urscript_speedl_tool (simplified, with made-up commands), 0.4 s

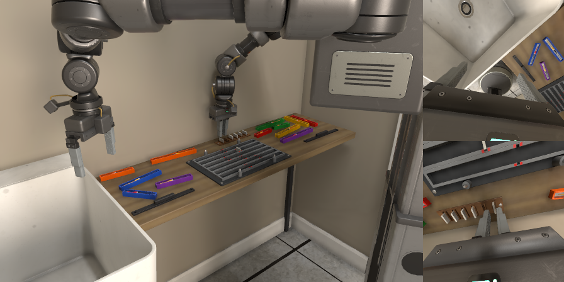R 33 556 1334, -5 100 7, -79 0 -61, 15. L -282 372 739, 0 100 0, 33 0 94, 110. Base. Camera 597, -1 41 91, 100 2 0

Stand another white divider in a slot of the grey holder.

right: speedl(in_tool([-0.001, 0.001, 0.011, 0.00, 0.00, 0.00]), a=5)
right: rq_move(221)
left: speedl(in_tool([0.000, 0.000, 0.000, 0.00, 0.00, 0.00]), a=5)
left: rq_move(0)
set_base([0.000, 0.000, 0.000])
